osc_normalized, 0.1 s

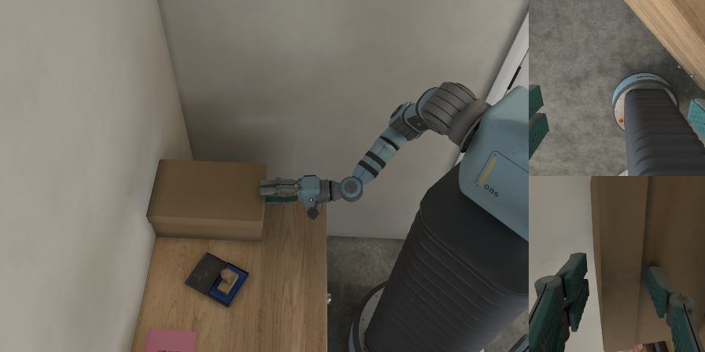R 301 -505 109, 70 -69 -17, -12 12 -99, 54. L 552 212 273, 0 0 -100, 0 -100 0, 120. Camera 810 97 1307, -37 -45 -82, -75 66 -2

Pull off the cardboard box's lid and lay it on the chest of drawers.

[0.000, 0.000, 0.000, 0.000, 0.000, 0.000, 0.63, 0.000, 0.000, 0.000, 0.000, 0.000, 0.000, -1.00]
